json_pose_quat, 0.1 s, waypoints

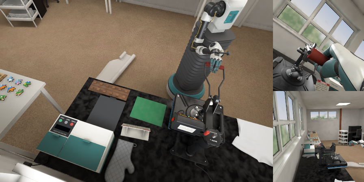R 536 -355 368, 67 -36 -64, 56 -32 76, 0, tips 17 47 121, 20 55 127, 6 46 123, -11 44 119, -27 88 110. Base. Camera 1106 -1094 1124, -54 15 -83, 20 98 4
{"arm": {"position": [0.536, -0.355, 0.368], "rotation": [0.361, 0.781, 0.460, 0.218], "gripper": 0.000, "thumb": [0.017, 0.047, 0.121], "index": [0.020, 0.055, 0.127], "middle": [0.006, 0.046, 0.123], "ring": [-0.011, 0.044, 0.119], "little": [-0.027, 0.088, 0.110]}, "base": [0.000, 0.000, 0.000]}

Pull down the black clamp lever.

{"arm": {"position": [0.533, -0.353, 0.363], "rotation": [0.365, 0.780, 0.460, 0.217], "gripper": 0.001, "thumb": [0.019, 0.069, 0.108], "index": [0.019, 0.030, 0.116], "middle": [0.005, 0.042, 0.120], "little": [-0.027, 0.089, 0.110]}}
